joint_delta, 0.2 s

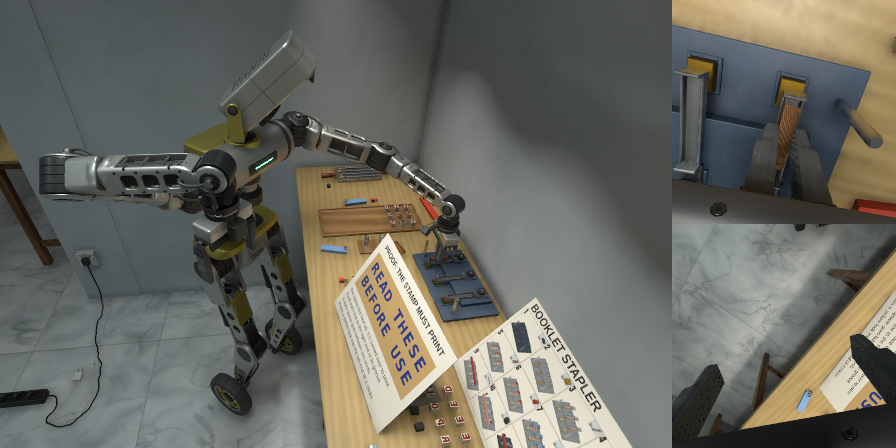R joints 3 124 20 112 130 -96 29, 316 -340 421, 0 0 -100, 0 100 0, 110. L joints 71 32 -81 44 80 -78 54, 578 326 60, 0 -1 -100, -67 74 0, 12. Torso joints 461. Base. Camera 810 -747 1009, -40 67 -63, 84 54 4

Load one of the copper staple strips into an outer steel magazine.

R499500500501499501500500 L497495490491507512498497 B500500500
